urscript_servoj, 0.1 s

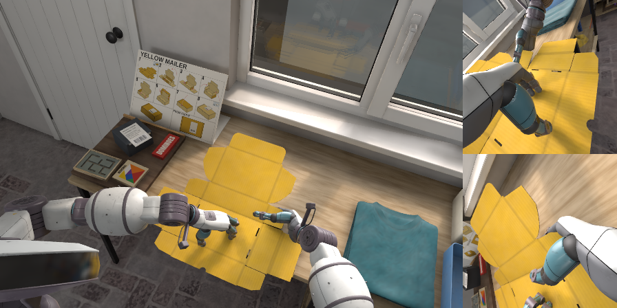R joints 75 53 -62 91 99 -37 75, 782 -152 818, -3 97 -25, 72 -15 -67, 54, tips 21 22 153, 29 99 155, 6 94 154. L joints 73 34 -65 115 37 -65 25, 640 -46 785, 6 -1 -100, -70 71 -5, 76, tips 22 -9 153, 30 -105 155, 6 -105 152. Torso joints 421. Base. Camera 101 -323 1895, 61 27 -75, 43 -90 3
servoj([1.3021, 0.9179, -1.0874, 1.5951, 1.7265, -0.6403, 1.3077]) # right
rq_move(139) # right
set_thumb([0.021, 0.022, 0.153]) # right
set_index([0.029, 0.099, 0.155]) # right
set_middle([0.006, 0.094, 0.154]) # right
servoj([1.2733, 0.5915, -1.1301, 2.0053, 0.6402, -1.1382, 0.4393]) # left
rq_move(92) # left
set_thumb([0.022, -0.009, 0.153]) # left
set_index([0.030, -0.105, 0.155]) # left
set_middle([0.006, -0.105, 0.152]) # left
set_torso([0.421])
set_base([0.000, 0.000, 0.0000])

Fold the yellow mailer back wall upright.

servoj([1.2250, 0.9253, -1.0229, 1.6240, 1.7599, -0.5399, 1.1033]) # right
rq_move(169) # right
set_index([0.029, 0.091, 0.155]) # right
set_middle([0.006, 0.095, 0.154]) # right
servoj([1.2747, 0.5839, -1.1368, 1.9798, 0.6615, -1.1538, 0.4377]) # left
rq_move(86) # left
set_index([0.030, -0.107, 0.155]) # left
set_middle([0.005, -0.108, 0.156]) # left
